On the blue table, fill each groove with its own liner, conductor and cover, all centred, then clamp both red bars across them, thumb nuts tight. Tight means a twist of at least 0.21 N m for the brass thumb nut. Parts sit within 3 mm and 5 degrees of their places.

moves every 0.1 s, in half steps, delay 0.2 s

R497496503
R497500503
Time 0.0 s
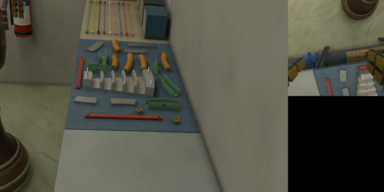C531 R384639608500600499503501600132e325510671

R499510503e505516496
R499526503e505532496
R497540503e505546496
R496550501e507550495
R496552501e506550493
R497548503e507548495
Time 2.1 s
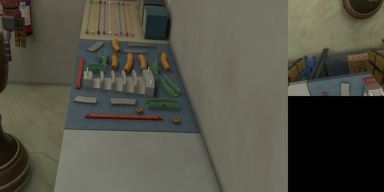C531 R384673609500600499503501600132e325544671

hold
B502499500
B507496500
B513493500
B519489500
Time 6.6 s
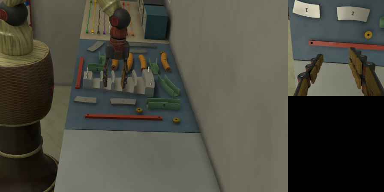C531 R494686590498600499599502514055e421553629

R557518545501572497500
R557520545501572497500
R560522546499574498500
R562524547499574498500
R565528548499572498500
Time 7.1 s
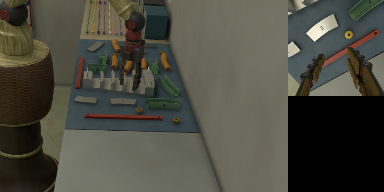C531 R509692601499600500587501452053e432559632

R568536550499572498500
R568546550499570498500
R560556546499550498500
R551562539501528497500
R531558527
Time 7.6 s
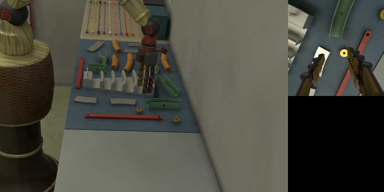C531 R526701613499600500541500409053e445569636

R515546512501504497500
R503524503
R498506501
hold
hold
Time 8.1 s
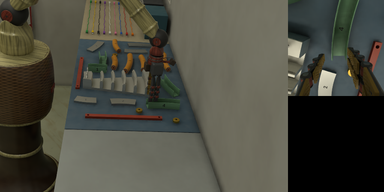C531 R535714619500600500529500404053e454579637

hold
hold
hold
R497494499
hold
hold
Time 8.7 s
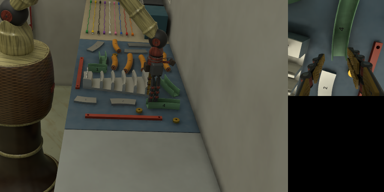C531 R534714619500600500529500404053e454579637

hold
R498514494500506500500
R495530487500512500500
R494540489
R498534494
R497520499
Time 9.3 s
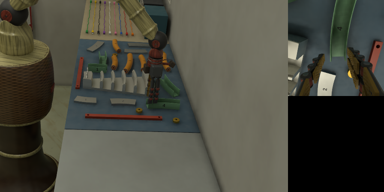C531 R534717618500600500525500403053e455581636

hold
hold
R498494501500500500475
hold
R498498501
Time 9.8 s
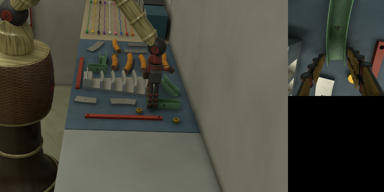C531 R534722617500600501524501403053e456584635

hold
hold
hold
R498496501
hold
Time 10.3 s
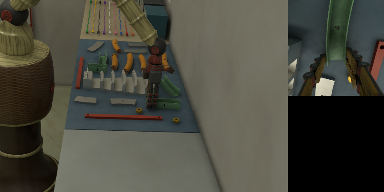C531 R534722617500600501524501403042e457584635

hold
hold
R498494501
R498476501
R498456501
R500442500
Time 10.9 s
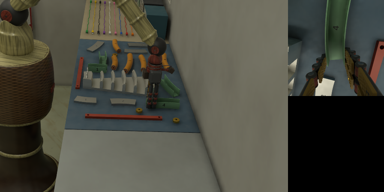C531 R534722617500600501524501403038e456584635

R496446501
R498462501
hold
hold
hold
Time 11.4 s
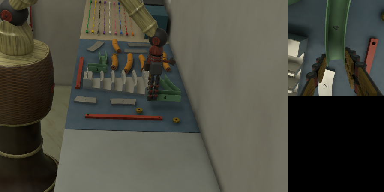C531 R534711617500600500524500403038e453578636

hold
R495478504499478498500
R494462507499456498500
R492452514499444498500
R490460519500444500500
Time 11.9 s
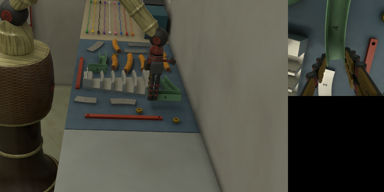C531 R534711617500600501529501404038e452578636

R488468524500444500500
R486474526500444500500
R485478529500444500500
R485480529500444500500
R483484530500444500500
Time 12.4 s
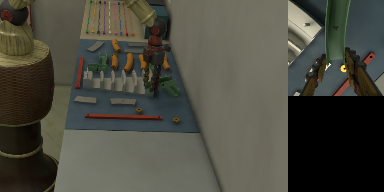C531 R532702622500600500571500430038e448571640

R483486530500446500500
R483490530500446500500
R483492528500444500500
R484492527500444500500
R484494527500444500500
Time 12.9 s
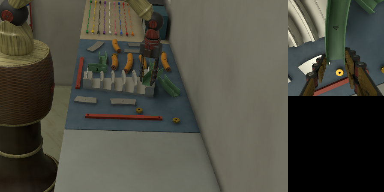C531 R528699629500600499596500472038e444567644

R484494527500444500500
R484494527500444500500
R486496526499446503500
R484498527499446503500
R486496526501444502500
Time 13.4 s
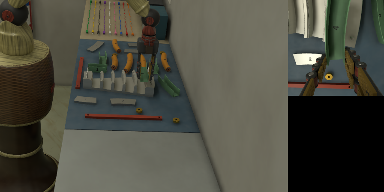C531 R525698636501600498598500521038e442565648

R484496527500444500500
R484496525500444500500
R484496525501444502500
R486494525501444502500
R486496525501446502500
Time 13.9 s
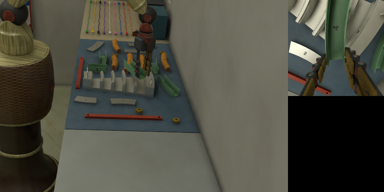C531 R521698643500600497576502565038e440563652

R486498525501446502500
R486496525501444502500
R486496526498444501500
R486496525498444501500
R484496525499444503500
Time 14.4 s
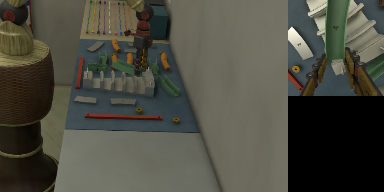C531 R518698650500600496536503593038e438561655

R484496525501444504500
R486496525501444502500
R486496525501444502500
R484496525499444503500
R484496525499446503500
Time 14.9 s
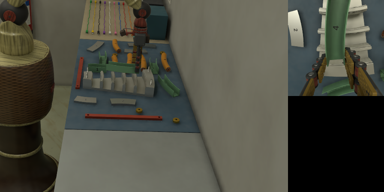C531 R515698657501600495487505599038e435560658

R486498525499446503500
R486496526499444503500
R484496527500444504500
R484496527500444504500
R483496528501444502500
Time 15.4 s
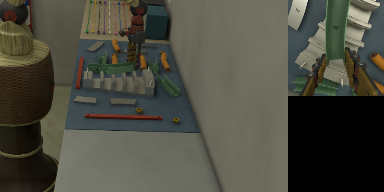C531 R512698664501600494441505581038e433559662

R483496528501444502500
R483496528499444503500
R483496530500444504500
R483498530500444504500
R481498530499446503500
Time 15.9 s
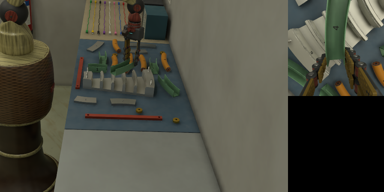C531 R508698672501600494409504542038e431557665

R480498531499446503500
R481498535499444503500
R482500537500444504500
R480504533500448504500
R486502520501466502500
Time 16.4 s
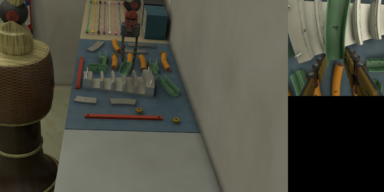C531 R504698680502600493400501494038e429557669

hold
R497496499
hold
hold
R492522512498498501500
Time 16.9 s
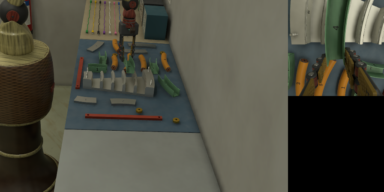C531 R502700685502600493405500470038e429557672

R486546520498496501500
R487556518
R496542506
R497522497
R496506495
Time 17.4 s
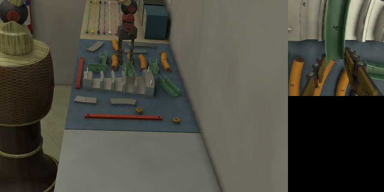C531 R501709689501600492405498468038e433561675

hold
hold
R499516492503502501500
R502526489506504500500
R500532489
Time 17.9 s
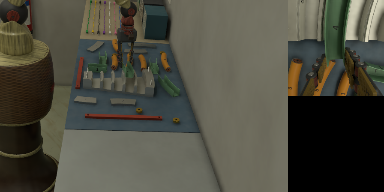C531 R501710688502600492405499468039e434562675

R501530491
R498534494504500500500
R498538494
R497536493509500501500
R497532491511500502500
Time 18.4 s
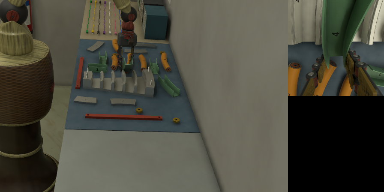C531 R501716688501600495405500470039e437565675

R492528490510500505500
R488520492505500502510
R486514490504500500508
Re521506499
hold
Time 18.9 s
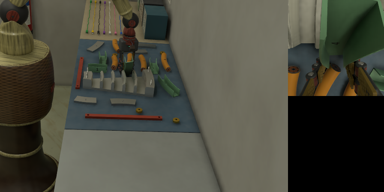C531 R503722688500600500405500470039e441569673

hold
hold
R493496505
R481482535498494501500
R474466563497490499500
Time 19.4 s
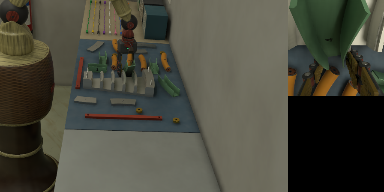C531 R502723687500600502405501470048e442569673

R489468555497492499500
R510484520
R522498479501504502500
R524500455503508501500
R521496447502510499500
